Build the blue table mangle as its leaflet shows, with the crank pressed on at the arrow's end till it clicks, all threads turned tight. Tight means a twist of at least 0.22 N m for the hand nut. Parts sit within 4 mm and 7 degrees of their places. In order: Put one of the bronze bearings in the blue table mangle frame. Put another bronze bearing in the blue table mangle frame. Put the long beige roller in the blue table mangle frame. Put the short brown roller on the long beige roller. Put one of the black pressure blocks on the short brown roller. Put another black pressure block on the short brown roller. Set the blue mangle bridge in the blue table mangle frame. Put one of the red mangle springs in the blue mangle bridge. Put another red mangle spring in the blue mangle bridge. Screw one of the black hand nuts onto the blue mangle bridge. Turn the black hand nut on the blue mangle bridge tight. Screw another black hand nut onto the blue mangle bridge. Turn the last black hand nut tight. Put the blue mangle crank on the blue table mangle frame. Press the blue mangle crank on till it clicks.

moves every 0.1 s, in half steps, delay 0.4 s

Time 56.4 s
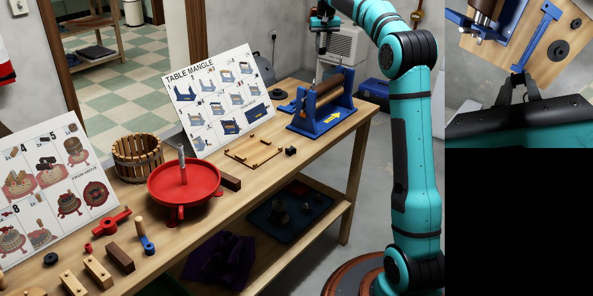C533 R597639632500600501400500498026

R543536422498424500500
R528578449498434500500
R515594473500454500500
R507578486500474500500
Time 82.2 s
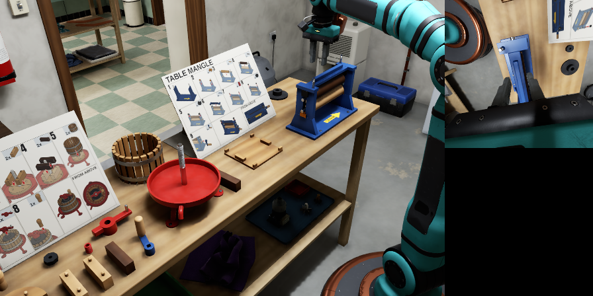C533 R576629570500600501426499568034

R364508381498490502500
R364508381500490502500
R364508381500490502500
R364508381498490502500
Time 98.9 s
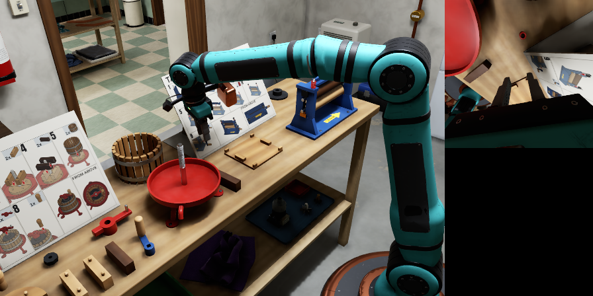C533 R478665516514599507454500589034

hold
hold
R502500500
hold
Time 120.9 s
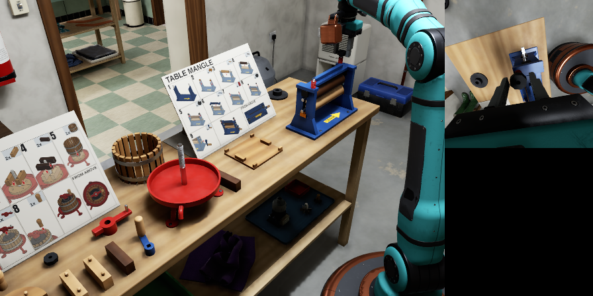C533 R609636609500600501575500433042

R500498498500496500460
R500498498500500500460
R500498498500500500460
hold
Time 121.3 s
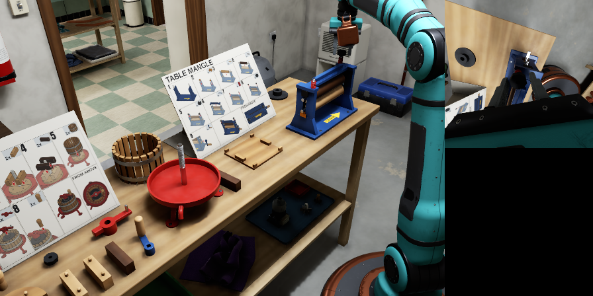C533 R609636609500600501596500473042

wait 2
R502498496500546500500
R502498496500592500500
R502498496500632500500
R502498496500644502500
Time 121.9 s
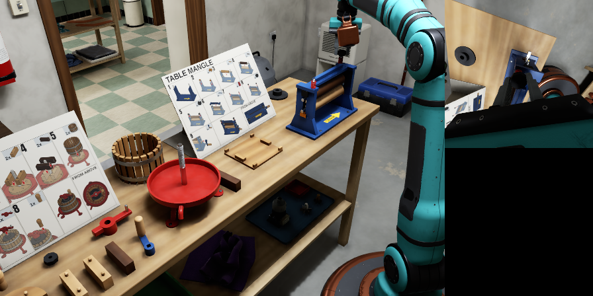C533 R609636609500600501597500474030

R502498496502648502500
R502498496502650502500
R502498496502650502500
R502498496502650502500
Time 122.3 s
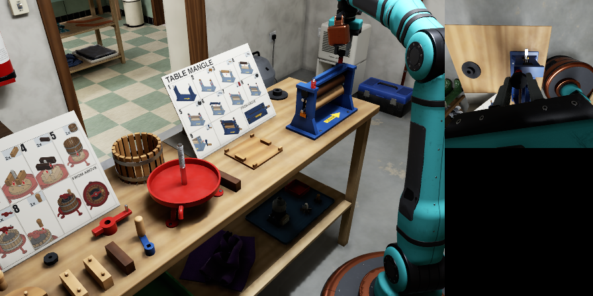C533 R609636609500600501580500440030

R502498496502648502500
R502498496502648502500
R502498496502650500500
R502498496502650500500
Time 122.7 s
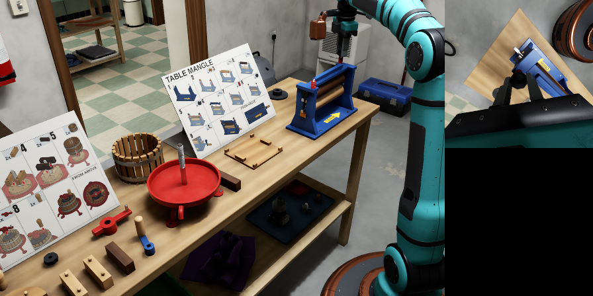C533 R609636609501600500509500400030

R502498494502650500500
R502498494502650500500
R502498494502650500500
R502498494502648500500
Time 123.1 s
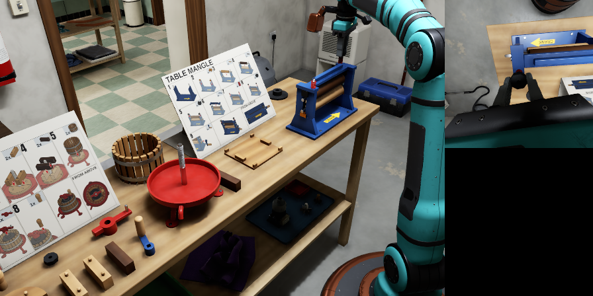C533 R609636609500600500433500426030

R502498494502648500500
R502498494502648500500
R500498494502650500500
R500498494500650500500
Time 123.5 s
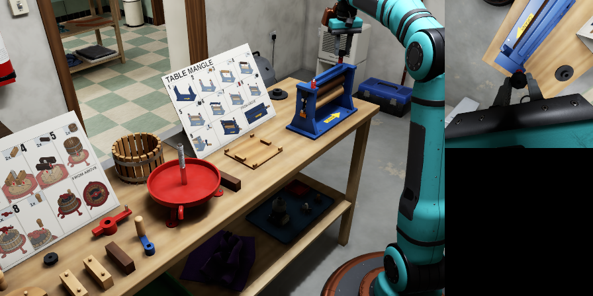C533 R609636609500600500400500501030

R500498494500650500500
R500498496502648500500
R500498496502648500500
R500498496502648500500
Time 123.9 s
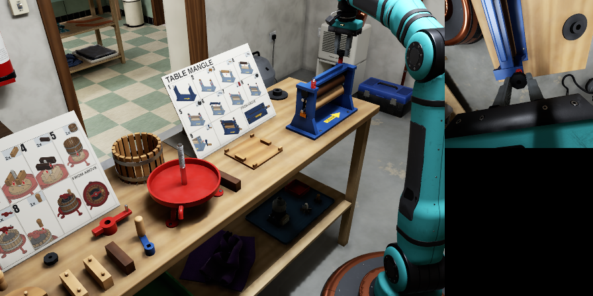C533 R609636609500600500433500574030

R500498496502650502500
R500498496502650502500
R500498496502648502500
R500498496502614500500
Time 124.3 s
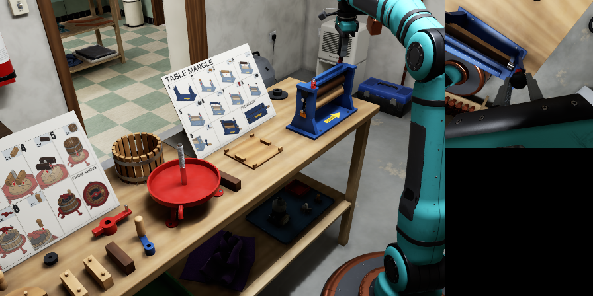C533 R609636609500600500510500599030

R500498496502570500500
hold
hold
hold
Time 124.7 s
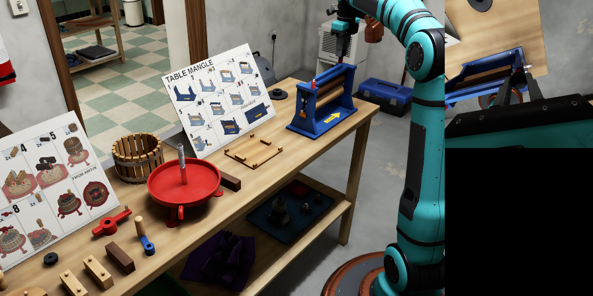C533 R609636609500600500581499559030

hold
R500498498500500500510
hold
hold
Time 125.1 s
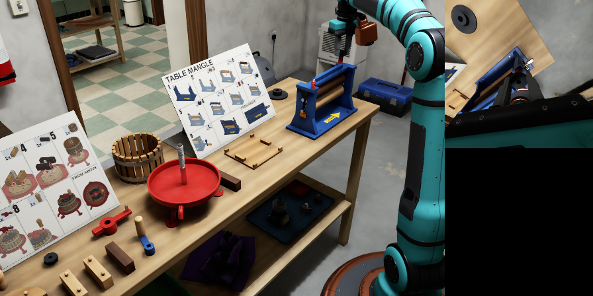C533 R609636609500600500595499532030

hold
R500496496502486500500
R500496496502446500500
R500496496500404500500
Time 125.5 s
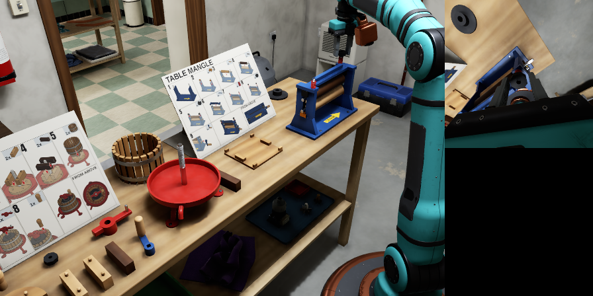C533 R609636609500600500595500531040

R500498498500374500500
R500498498500362498500
R500498498500358498500
R500496496500356498500
R500496496500358500500
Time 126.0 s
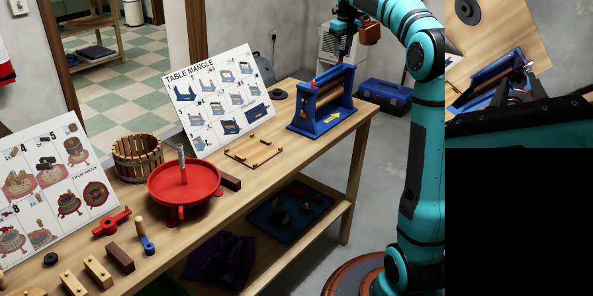C533 R609636609500600501585499552040

R500496496500358500500
R500496496500358500500
R500496498502358500500
R500498498502358500500
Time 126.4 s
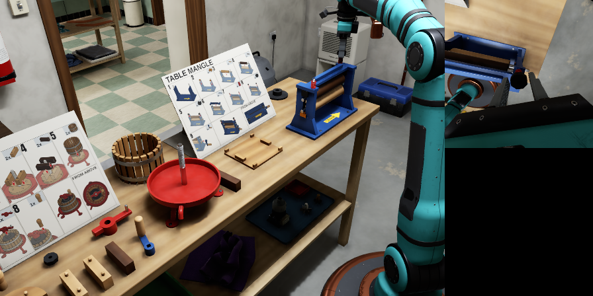C533 R609636609501600500523500597040

R500498498502358500500
R500498496500358498500
R500496496500358498500
R500496496500358500500
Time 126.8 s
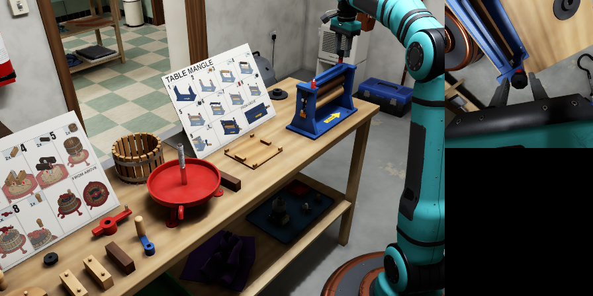C533 R609636609500600500446500584040

R500496498500358500500
R500496498500358500500
R500498498500358500500
R500498496500358500500
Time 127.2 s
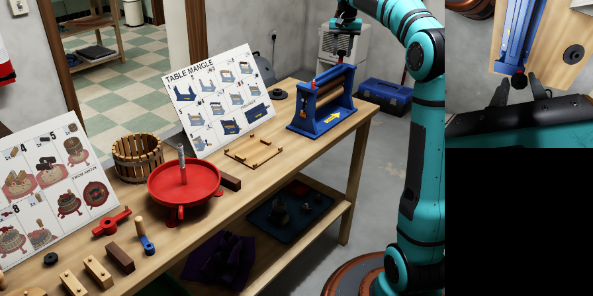C533 R609636609501600500402501519040

R500498496500358500500
R500496496500358500500
R500496498500358500500
R500496498500358498500
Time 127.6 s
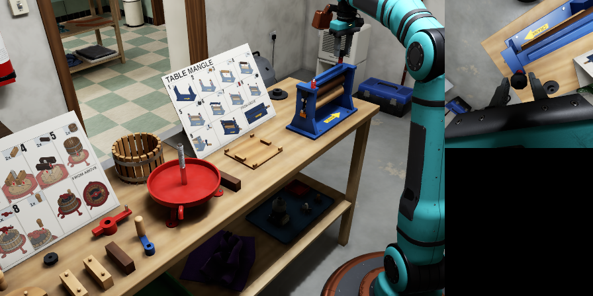C533 R609636609501600501418501442040

R500498498500358498500
R500498498498358498500
R500496496498358498500
R500496498498362498500
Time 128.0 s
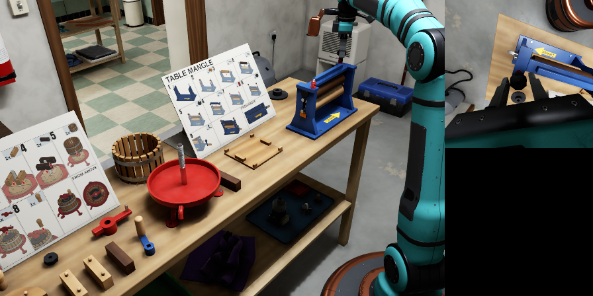C533 R609636609500600501485501401040

R500496496500398500500
R500498498500442500500
R500498498
R500498498500496500460
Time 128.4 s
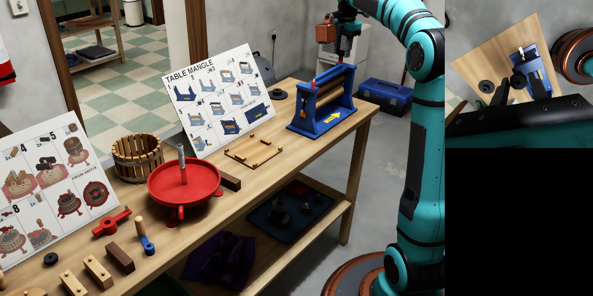C533 R609636609500600501561500421040

hold
R500496496
hold
R500496496500506500500
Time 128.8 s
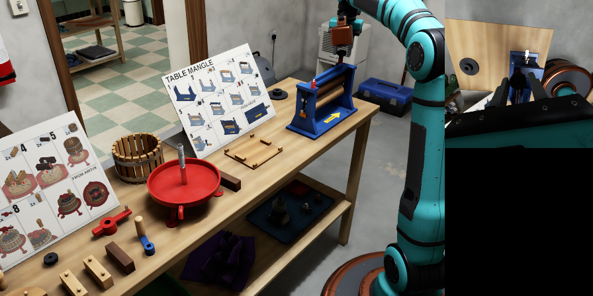C533 R609636609500600501589500455040

R500496496500540500500
R500496496500584500500
R500496496500620500500
R500496496500638500500
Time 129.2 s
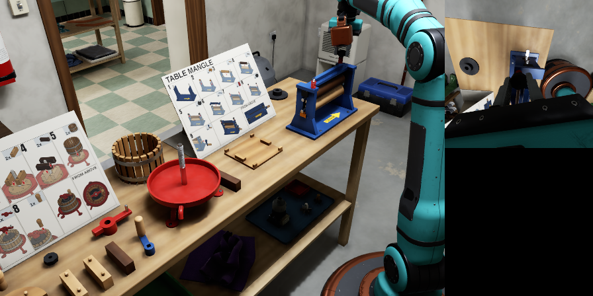C533 R609636609500600501589500455030

R500496496500642502500
R500496496500644502500
R502496496502644502500
R502496496502644502500
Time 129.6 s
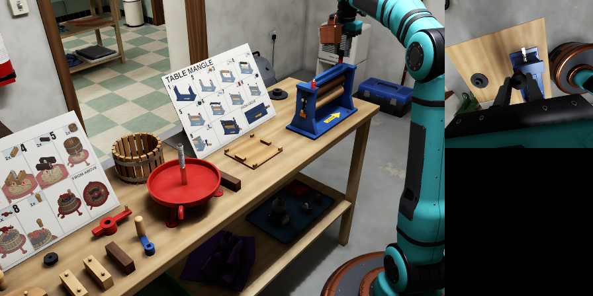C533 R609636609500600501561500421030

R500496496502644502500
R500496496502644502500
R500496496502644502500
R500496496502642502500
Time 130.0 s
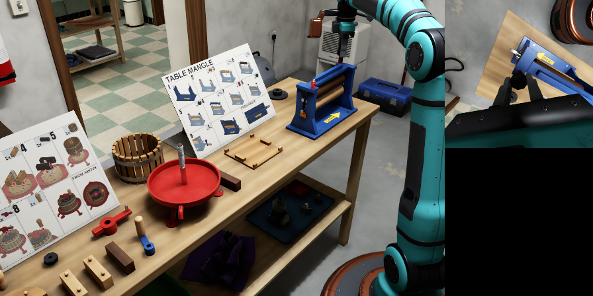C533 R609636609501600500485500401030

R500496496502642500500
R500496496502642500500
R502496496502644500500
R502496496502644500500
